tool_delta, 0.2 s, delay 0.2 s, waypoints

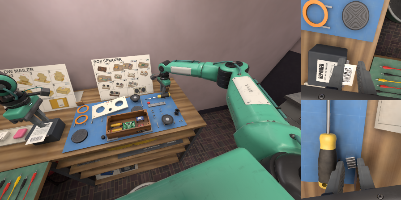R 98 538 659, -1 100 1, -47 -1 88, 23. L -476 397 268, 0 100 -1, 24 -1 -97, 22. Base. Camera 578, 0 70 72, 100 0 0

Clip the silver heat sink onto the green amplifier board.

R500501508 L499500500501499500500 B500500500
